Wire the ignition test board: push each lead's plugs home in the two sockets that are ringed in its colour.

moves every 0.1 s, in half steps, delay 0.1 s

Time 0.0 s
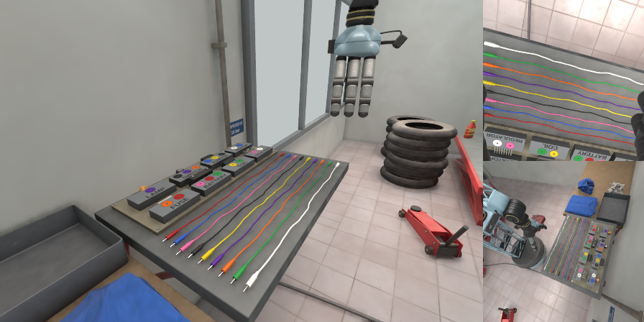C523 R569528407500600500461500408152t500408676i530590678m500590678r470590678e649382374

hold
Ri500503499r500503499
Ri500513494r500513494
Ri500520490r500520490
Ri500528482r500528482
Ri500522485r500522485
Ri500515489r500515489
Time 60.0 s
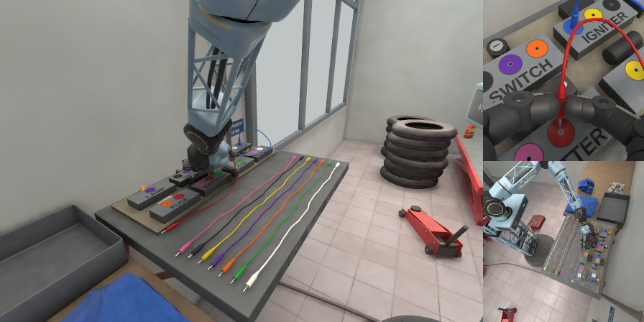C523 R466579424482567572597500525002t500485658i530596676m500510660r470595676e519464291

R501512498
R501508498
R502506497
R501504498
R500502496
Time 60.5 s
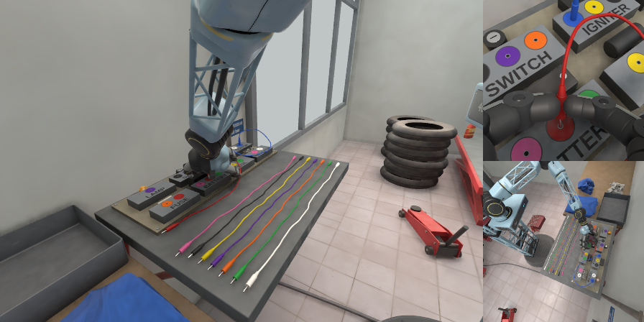C523 R466581423482567572597500525002t500485658i530596676m500510660r470595676e519466290

R501502494498500499500
R502500492
R502500488497500501500
R504500484496500500500
R505498480
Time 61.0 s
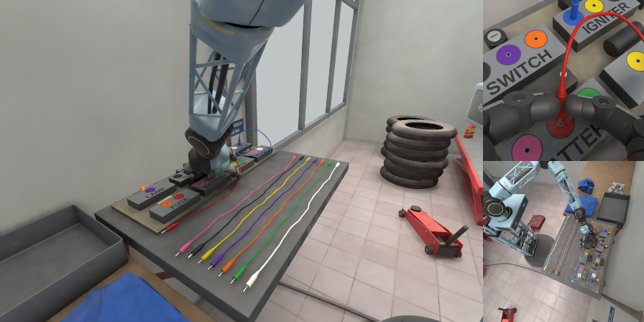C523 R466581422482567571597500525002t500485658i530596676m500510661r470595676e519465290

R505500482497500498500t500512493i500499500m500479486r500499500
R504500481497500498500
R503502483494500499500
R502502488
R501500494
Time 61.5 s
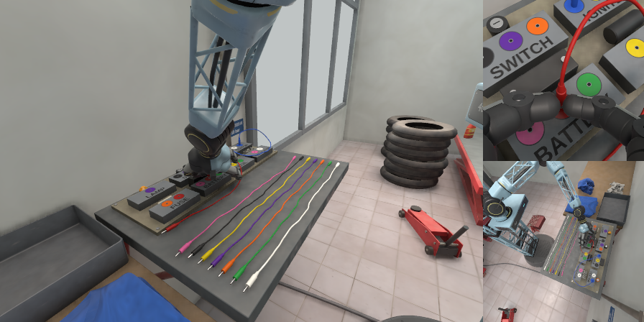C523 R468581418482570569597500525002t500484659i530594676m500509661r470594676e521461290

hold
hold
hold
hold
R500502500t500519487i500502499m500473480r500502499
R500504500t500522484i500501500m500468474
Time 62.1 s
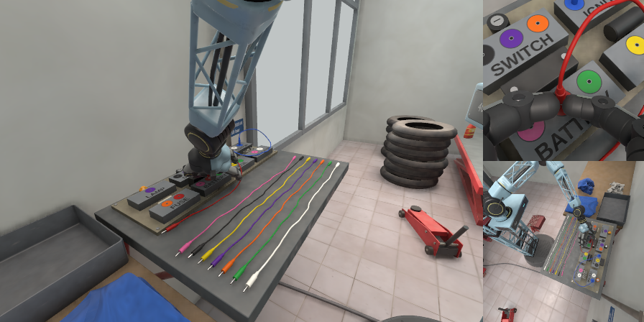C523 R468581417482571569597500525002t500484659i530594676m500509661r470594676e521460290

R500506500t500523484m500467474r500501500
R500510500t500523483i500499500
R500516500r500499501
R502522501
R502526501
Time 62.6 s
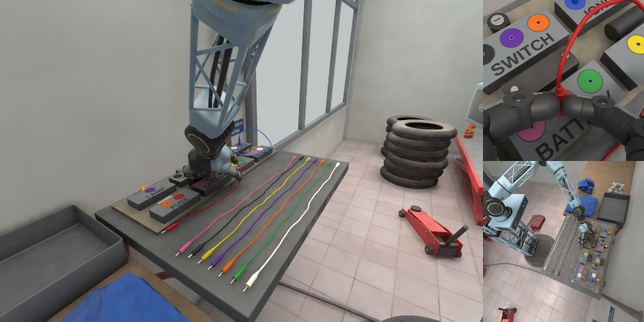C523 R468581417482570569597500525001t500484659i530594676m500509660r470596676e521461290

R499524502
hold
hold
hold
hold
